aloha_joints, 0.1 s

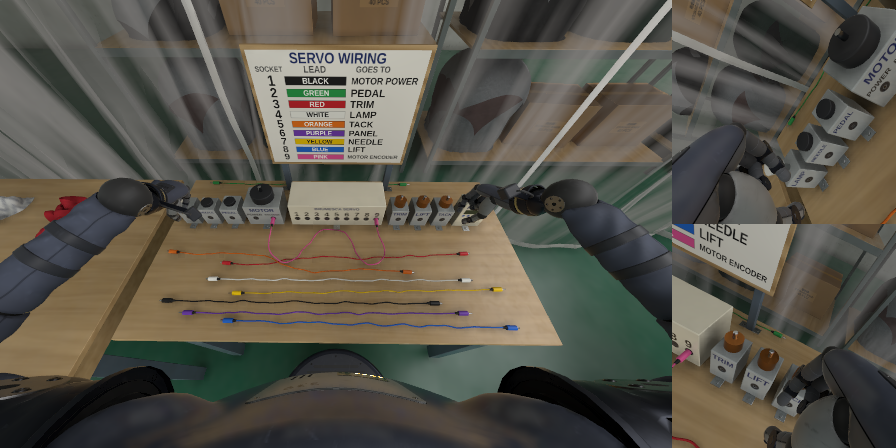R joints 8 66 -10 109 68 -55 25, 507 -354 207, 1 29 -96, 100 4 2, 12, tips 15 28 124, 16 66 125, 6 43 74, -10 40 66, -22 39 60. L joints 15 66 -19 115 32 -70 23, 513 430 212, 6 38 -92, -100 9 -3, 11, tips 15 -28 125, 15 -66 125, 6 -43 74, -10 -40 66, -21 -40 59. Torso joints 797. Base. Head 0 54. Camera 123 0 698, 58 0 -81, 0 -100 0
[0.254, 1.149, -0.337, 2.014, 0.555, -1.226, 0.395, 0.12, 0.015, -0.028, 0.125, 0.015, -0.066, 0.125, 0.006, -0.043, 0.074, -0.010, -0.040, 0.066, -0.021, -0.040, 0.059, 0.132, 1.159, -0.181, 1.907, 1.180, -0.952, 0.437, 0.12, 0.015, 0.028, 0.124, 0.016, 0.066, 0.125, 0.006, 0.043, 0.074, -0.010, 0.040, 0.066, -0.022, 0.039, 0.060, 0.797, 0.000, 0.000, 0.000, 0.000, 0.950]

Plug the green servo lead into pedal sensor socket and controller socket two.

[0.242, 1.155, -0.317, 2.004, 0.565, -1.234, 0.428, 0.12, 0.016, -0.028, 0.125, 0.015, -0.065, 0.125, 0.006, -0.043, 0.075, -0.010, -0.040, 0.066, -0.022, -0.040, 0.059, 0.114, 1.173, -0.150, 1.871, 1.264, -0.950, 0.426, 0.12, 0.015, 0.028, 0.124, 0.015, 0.065, 0.125, 0.006, 0.043, 0.074, -0.010, 0.040, 0.066, -0.021, 0.039, 0.060, 0.797, 0.000, 0.000, 0.000, 0.000, 0.950]
